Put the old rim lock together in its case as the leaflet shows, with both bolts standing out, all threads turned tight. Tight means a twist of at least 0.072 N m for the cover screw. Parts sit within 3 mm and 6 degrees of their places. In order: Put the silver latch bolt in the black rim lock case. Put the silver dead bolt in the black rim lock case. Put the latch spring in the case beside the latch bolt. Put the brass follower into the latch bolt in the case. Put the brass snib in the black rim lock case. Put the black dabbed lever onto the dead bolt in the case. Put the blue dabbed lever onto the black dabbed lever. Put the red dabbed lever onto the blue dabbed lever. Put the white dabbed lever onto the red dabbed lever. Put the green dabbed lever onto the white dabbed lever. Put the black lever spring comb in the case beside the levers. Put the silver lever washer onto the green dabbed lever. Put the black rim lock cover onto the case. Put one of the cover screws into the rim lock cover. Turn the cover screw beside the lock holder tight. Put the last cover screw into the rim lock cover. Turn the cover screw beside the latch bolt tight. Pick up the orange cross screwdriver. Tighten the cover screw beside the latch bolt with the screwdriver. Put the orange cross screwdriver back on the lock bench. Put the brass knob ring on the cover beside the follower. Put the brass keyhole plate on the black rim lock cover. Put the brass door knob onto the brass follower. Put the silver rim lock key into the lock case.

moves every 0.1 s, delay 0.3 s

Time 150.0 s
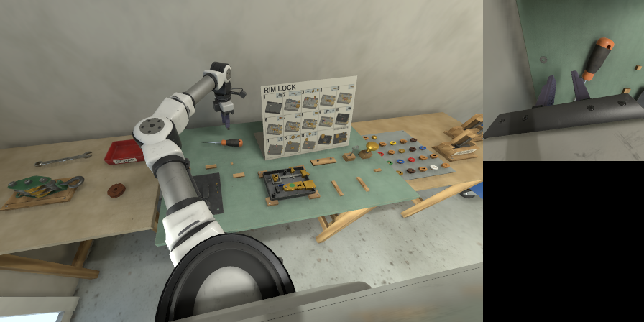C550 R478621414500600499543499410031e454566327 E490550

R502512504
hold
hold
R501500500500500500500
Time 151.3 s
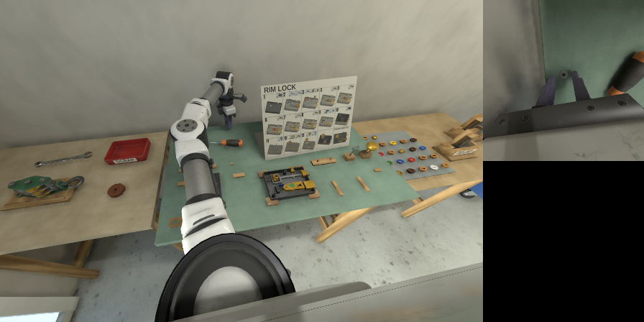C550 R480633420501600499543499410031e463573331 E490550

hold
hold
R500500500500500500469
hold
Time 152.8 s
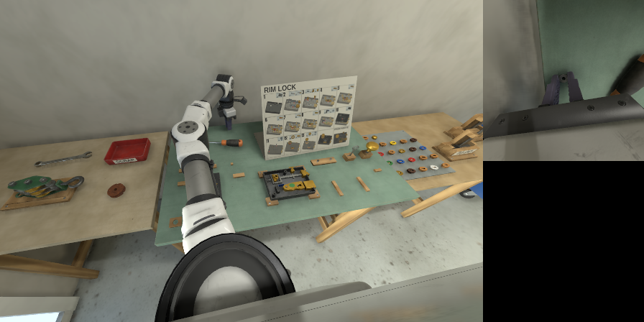C550 R480629420501600500543499410017e463572331 E490550

R490450471500498500500
R485467454500497500500
R487484442499496500500
R499496437499495500500
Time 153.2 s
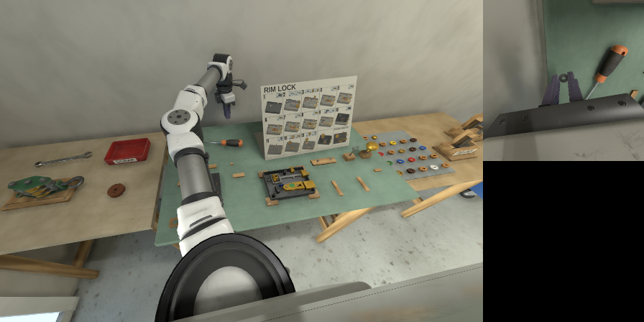C550 R478611415500600500544500410017e456561327 E490550

R515499437499495500500e459498466
R530501440499495500500e472501475
R538502444499496499500
R545502449499496499500
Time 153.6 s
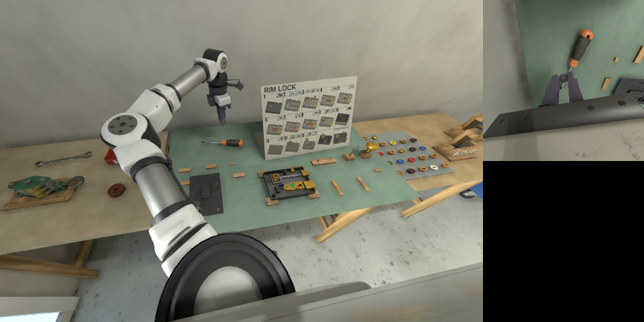C550 R478606391500600501550501413017e435557312 E490550

R548501451499496499500
R550501452499496500500
R550501453499496500500
R550501453499496499500
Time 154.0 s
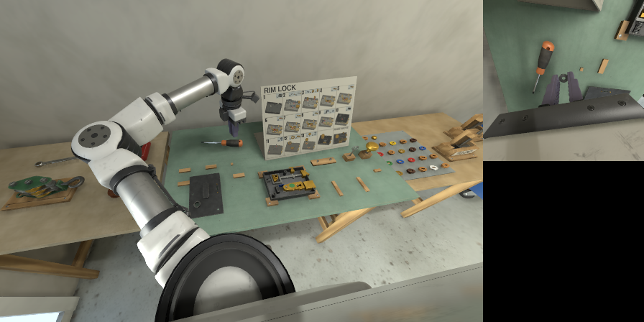C550 R497607368500600500555500417017e430556307 E490550

R551501453499496499500
R550503454499496499500
R550505455500496500500
R544509459500496500500
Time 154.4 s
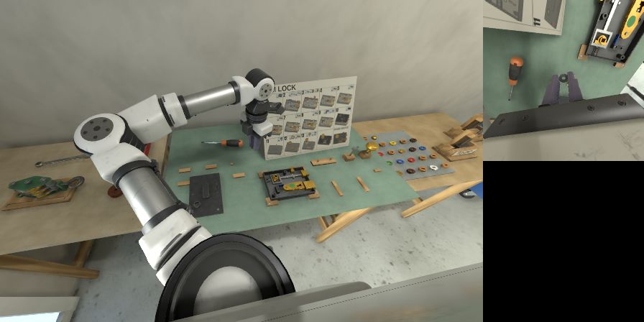C550 R514607352500600500560500420017e434553310 E490550

R538514464500497499500
R530520472499498499500
R524525478
R517529485500499500500
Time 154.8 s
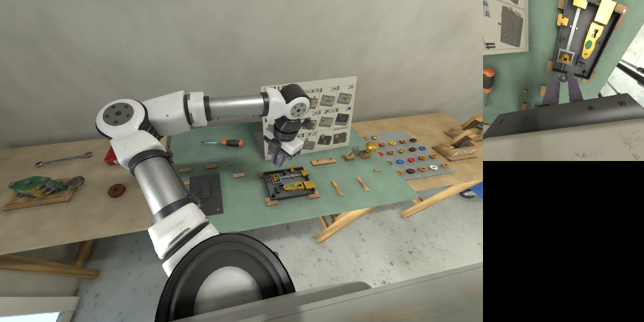C550 R532610336500600500564500423017e443550317 E490550

R511532490500499499500
R506529495500499499500
R502523498e503516505
R500513500e501509502
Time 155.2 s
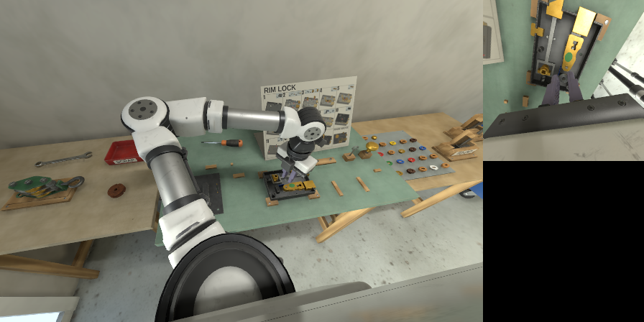C550 R540623328500600499565499424017e450553322 E490550

Re500503500
hold
hold
R500500500
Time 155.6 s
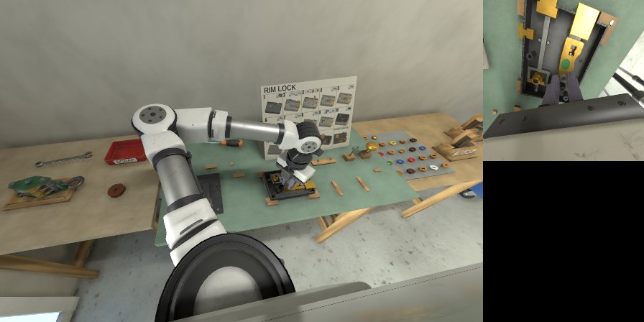C550 R540627328501600500565499424017e450557323 E490550

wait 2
R500503500
R500505500
R500506500
R500505500
hold
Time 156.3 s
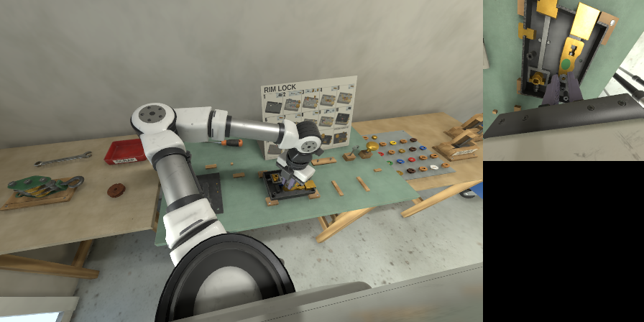C550 R540628328501600500565499424017e450557323 E490550

hold
hold
R500500500500500501510
R500500500500500501507
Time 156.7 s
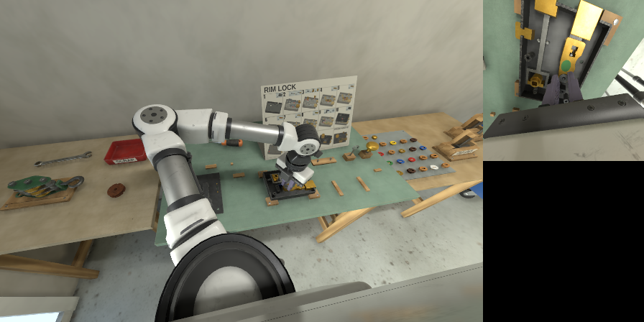C550 R540629328501600500565499424017e450558323 E490550

hold
hold
hold
hold
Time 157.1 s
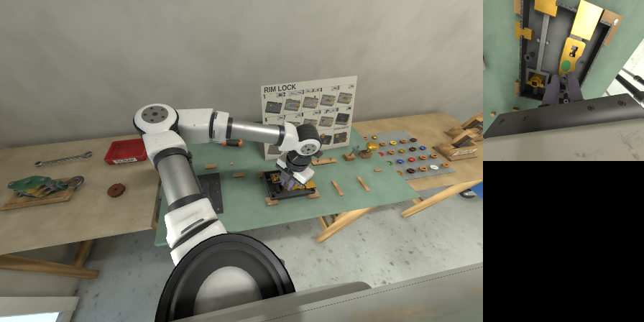C550 R540629328500600500565500424027e451557324 E490550

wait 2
R500490500
R497480500500499500513
R483475499501493499500
R466478498501487499500
R449485497501481499500
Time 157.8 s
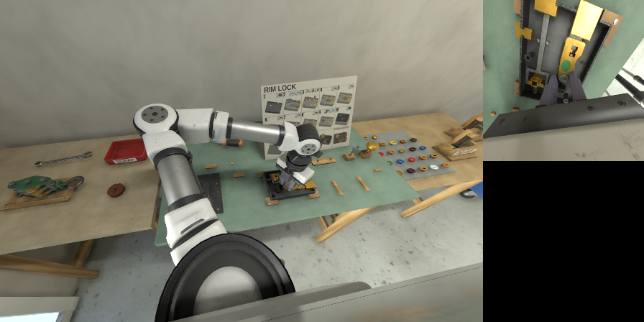C550 R540627328500600500565500424024e450555323 E490550

R441491497500477500500
R437496496500475500500
R437498496501475500500e452502442
R437498496501475500500
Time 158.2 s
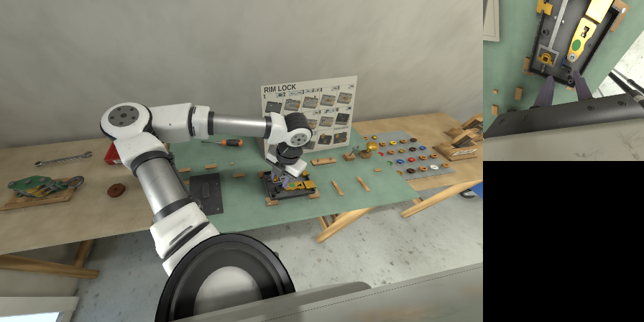C550 R522619327501600501581500442037e433551308 E490550

R437499497501475500500
R437500497501475500500
R438500497501475500500
R444502496501478500500
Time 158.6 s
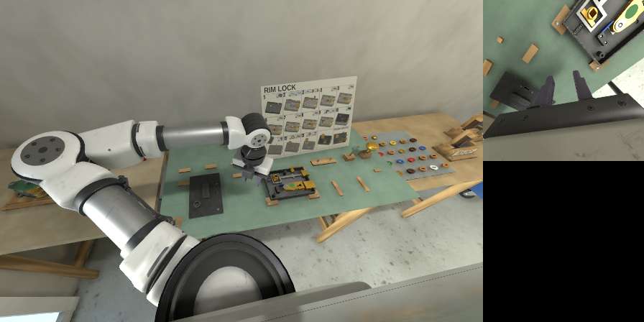C550 R500618325501600503595500469037e416553283 E490550

R452505497501481501500
R460509498500484501500
R467513499500487501500
R478516499500492500500
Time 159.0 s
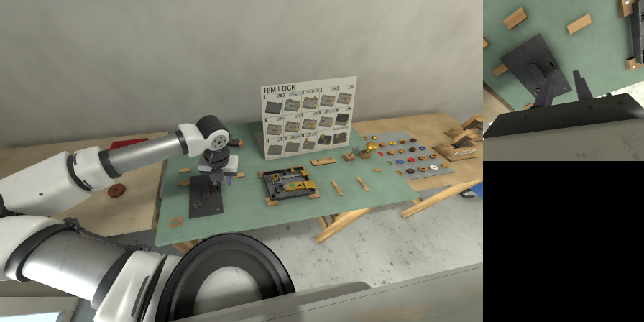C550 R477619324501600505600499502037e408554259 E490550

R488516499500496500500
R496510500
R499504500
hold
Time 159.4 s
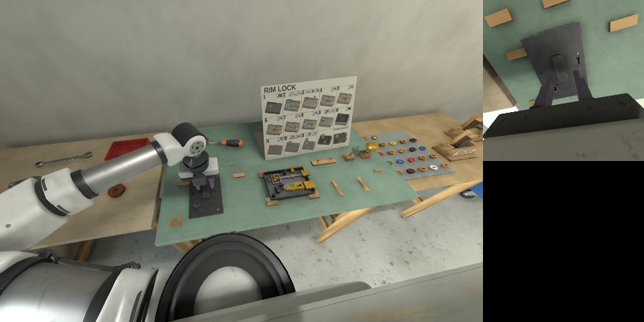C550 R465625323500600505598499518037e407557252 E490550

hold
hold
R501507501501500500500
R502513501
R502516501501500500500
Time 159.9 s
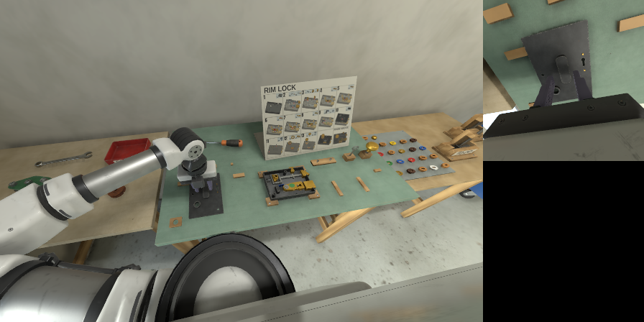C550 R464626323500600504598500518037e407557252 E490550

R501513500
R500510500
R500507500
R500504500
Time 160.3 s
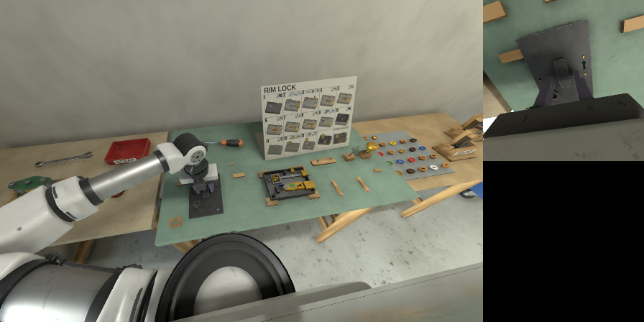C550 R465631323500600506598499518037e406560252 E490550

hold
hold
R500500500500500500463
hold
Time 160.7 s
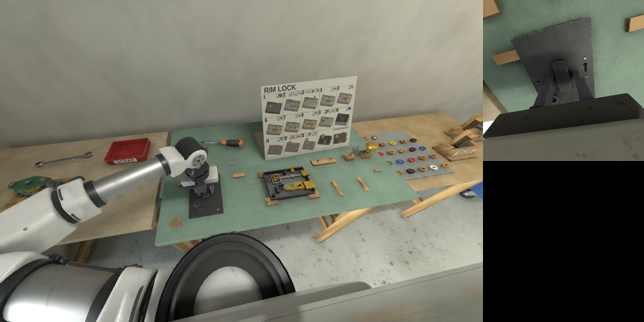C550 R465633323500600506598499518037e406561253 E490550

hold
hold
hold
hold
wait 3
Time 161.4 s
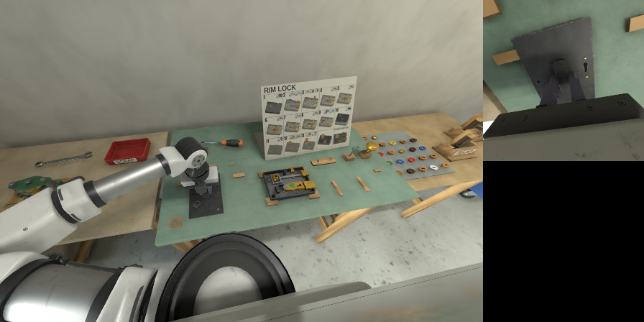C550 R465633323500600506598499518022e406561253 E490550

hold
R500489500
R503479500500502500500
R520474502500511500500e503490514
R541475505499522500500e506492537
R557480507499531501500
R563485508499535501500
R565490507499537500500
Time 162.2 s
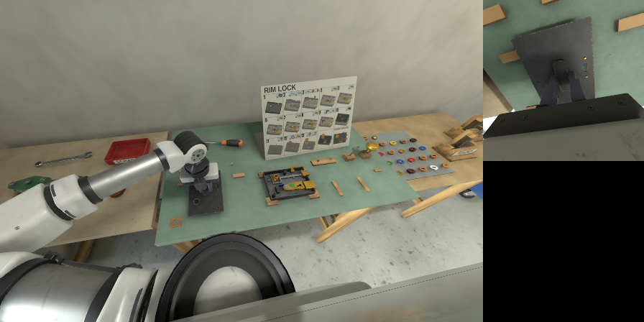C550 R472625324500600505600499503022e408557259 E490550

R565491507499537500500
R565492507499537500500
R565492507499537500500
R565493507499537501500e546503562
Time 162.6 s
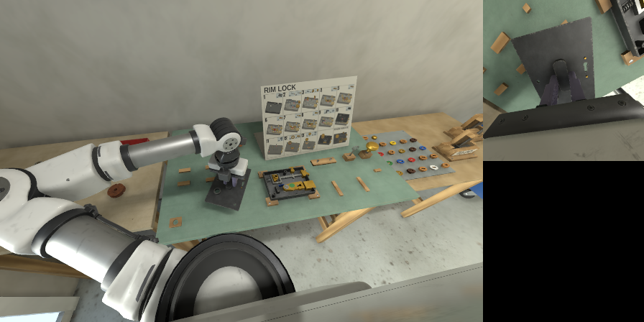C550 R495621327501600503592500461022e416555286 E490550

R563494507499536501500
R558497506500532501500
R550501505500528500500
R541506505500523500500
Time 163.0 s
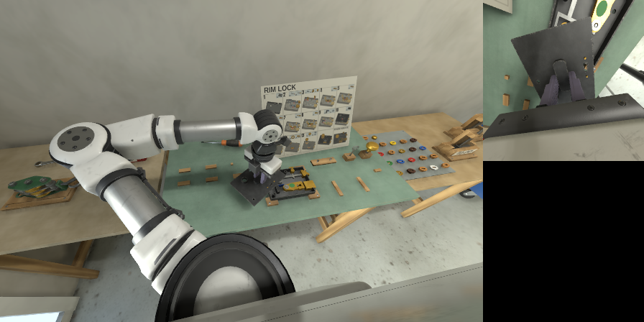C550 R520618330501600501560500420022e435555311 E490550

R532511505500519500500
R520515503500512500500
R509516501
R502510500500501500500
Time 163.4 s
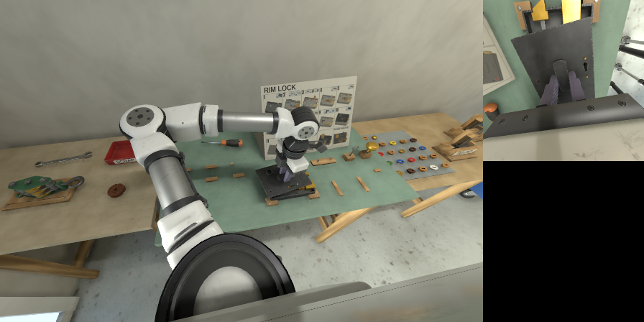C550 R541621333501600500523500403022e451557324 E490550

R500503500
hold
hold
R499501500
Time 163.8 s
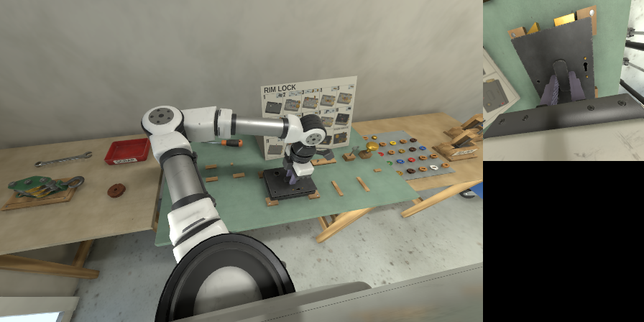C550 R544626333501600499518499402022e454560326 E490550

R499503500501500500500
R500504500
R500503500
hold
hold
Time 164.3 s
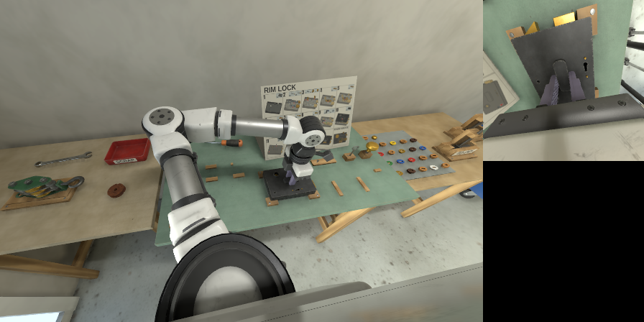C550 R543627333501600500518500402022e453560326 E490550

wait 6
R500500500500499500510
R500500500500499500507
hold
hold
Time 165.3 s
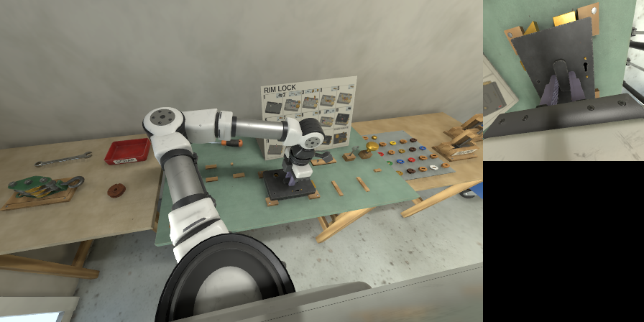C550 R543628333501600500518500402022e453561326 E490550

hold
hold
hold
hold
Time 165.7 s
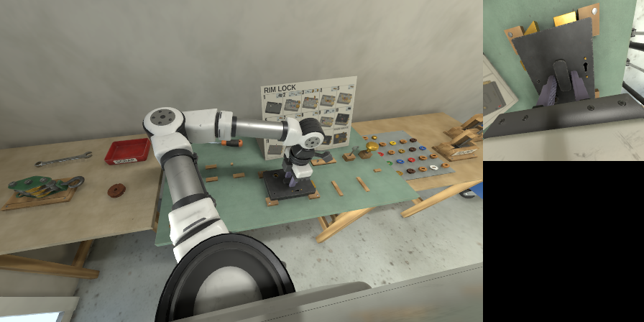C550 R543628333501600500519500402029e453561326 E490550

R500489499
R502479501500499500494
R516477512500494500500
R532483525500488500500
R546490536500482500500
R551495540500480500500
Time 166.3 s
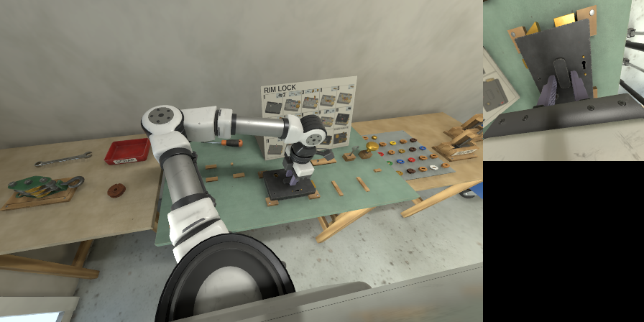C550 R544623334501600500520500402028e455558326 E490550

R553499541500479500500
R550501540500480500500
R544504535500482500500
R535508528500486500500
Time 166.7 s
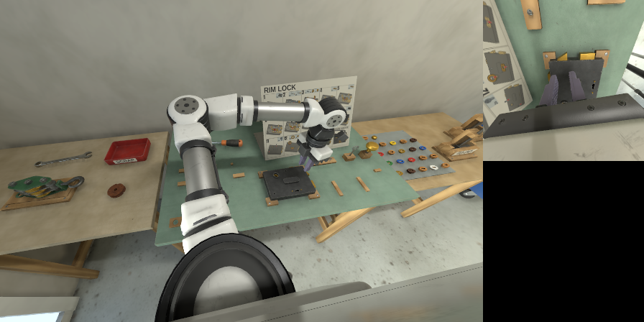C550 R562619348500600500543500410023e476556333 E490550

R524512519501491499500
R513515511501495499500
R505511505
R501505502500499500500
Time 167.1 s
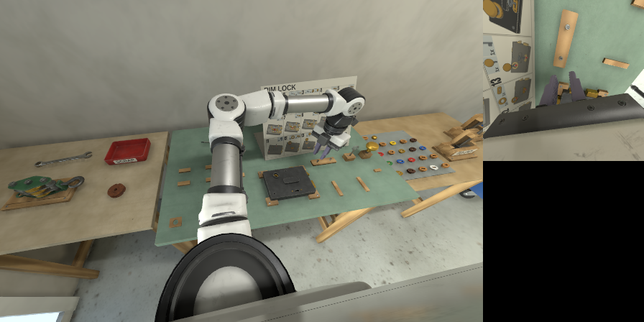C550 R579622362499600499563500423023e493559336 E490550

hold
R500500500
hold
R500503500
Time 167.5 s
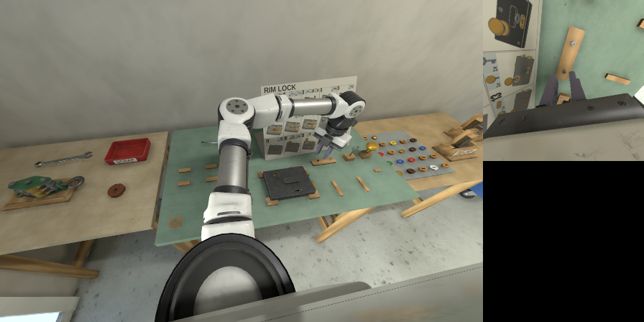C550 R580625363500600500565500424023e494560336 E490550

R500510499
R500514499
R500514499
R500511500
R500508500
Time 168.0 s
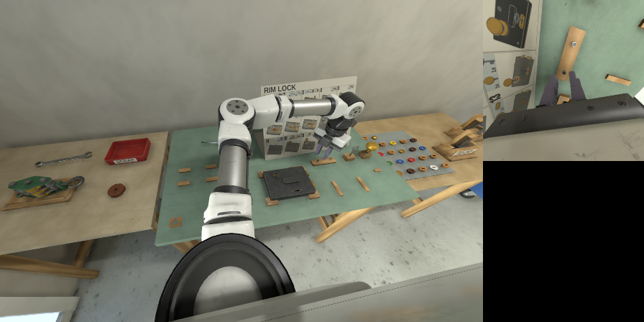C550 R580627363500600500565500424023e494562337 E490550

R500505500
hold
R500501500
R500500500500500500477
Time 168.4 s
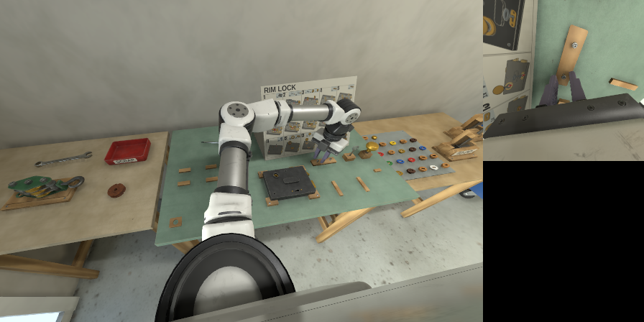C550 R580631363500600500565500424023e494563337 E490550

hold
hold
hold
hold
hold
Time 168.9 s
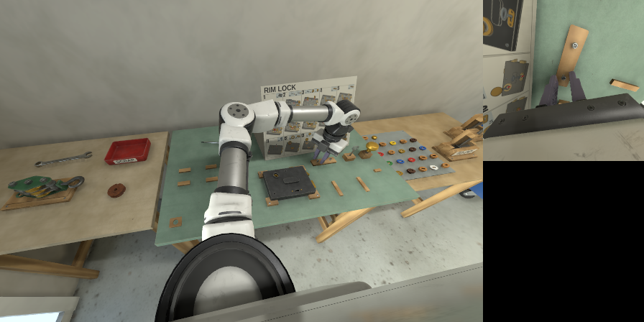C550 R580632363500600500565500424019e494564337 E490550

hold
hold
R500491500
R498482498
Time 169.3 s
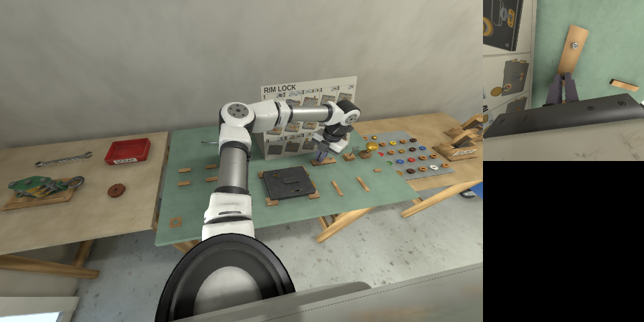C550 R580632363500600500565500424008e494564337 E490550

R488477491e484490498
R483481488
R488490491
R497497497500500500500
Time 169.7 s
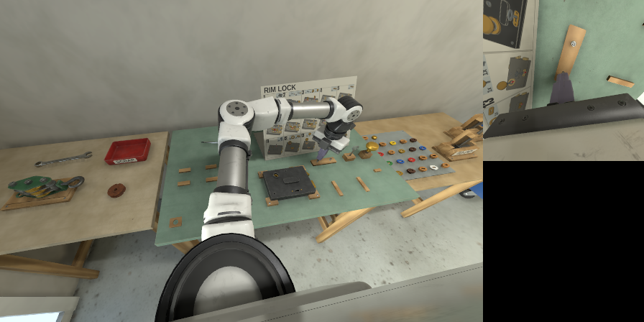C550 R578625360500600500565500424000e492561336 E490550

hold
hold
hold
hold
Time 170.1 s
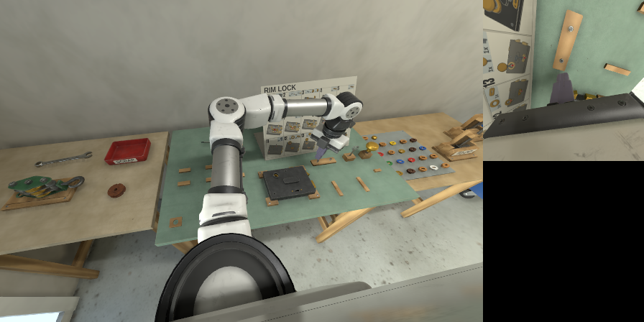C550 R576623359500600500565500424000e488560336 E490550

hold
hold
hold
hold
